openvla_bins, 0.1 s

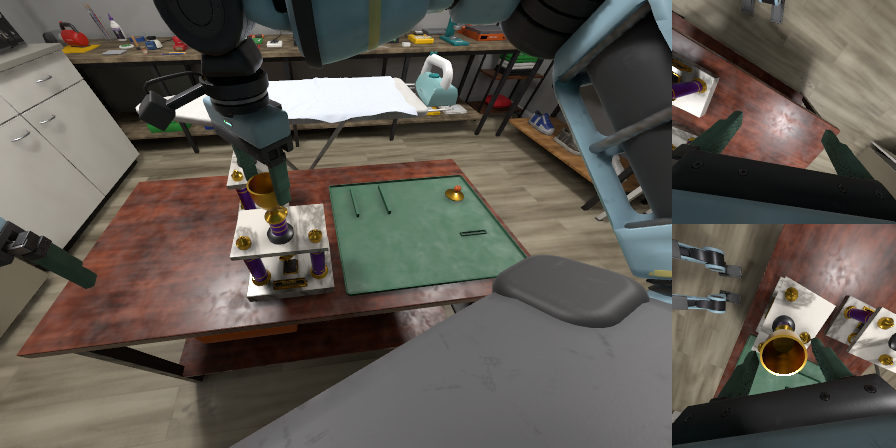R -110 -62 355, 0 65 76, -74 -51 44, 73. L -387 91 279, 0 65 76, -90 33 -28, 110. Base. Head -26 49. Camera 516, 0 -65 -76

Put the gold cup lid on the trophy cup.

137 117 123 128 126 126 85 128 128 128 128 128 128 255 128 128 128 128 128
